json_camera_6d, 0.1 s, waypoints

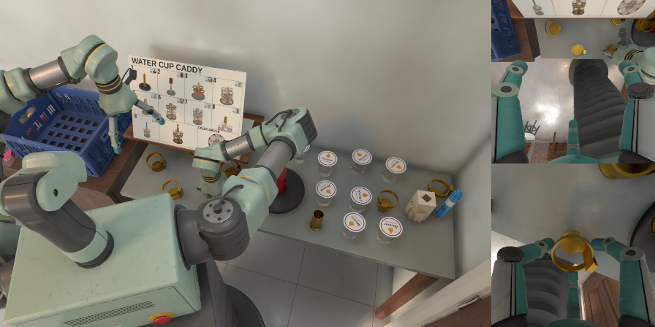R -96 124 1180, 8 57 82, 94 24 -25, 64, tips 0 -41 146, 34 20 146, -35 20 146. L -321 -104 945, 7 58 82, 97 -22 7, 142, tips 0 82 147, 71 -41 147, -71 -41 147. Base. Camera 1859, -7 -57 -82
{"right": {"position": [-0.096, 0.124, 1.180], "rotation": [0.340, -0.785, 0.518, 0.937, 0.239, -0.254], "gripper": 0.064, "thumb": [0.000, -0.041, 0.146], "index": [0.034, 0.020, 0.146], "middle": [-0.035, 0.020, 0.146]}, "left": {"position": [-0.321, -0.104, 0.945], "rotation": [-0.219, -0.788, 0.575, 0.973, -0.219, 0.071], "gripper": 0.142, "thumb": [0.000, 0.082, 0.147], "index": [0.071, -0.041, 0.147], "middle": [-0.071, -0.041, 0.147]}, "base": [0.000, 0.000, 0.000]}

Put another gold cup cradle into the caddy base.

{"right": {"position": [-0.095, 0.125, 1.182], "rotation": [0.340, -0.786, 0.516, 0.937, 0.240, -0.253], "gripper": 0.044, "thumb": [0.000, -0.007, 0.133], "index": [-0.004, -0.003, 0.126], "middle": [0.004, -0.002, 0.125]}, "left": {"position": [-0.321, -0.103, 0.945], "rotation": [-0.219, -0.789, 0.574, 0.973, -0.219, 0.070], "gripper": 0.142, "thumb": [0.000, 0.082, 0.147], "index": [0.071, -0.041, 0.147], "middle": [-0.071, -0.041, 0.147]}, "base": [0.000, 0.000, 0.000]}
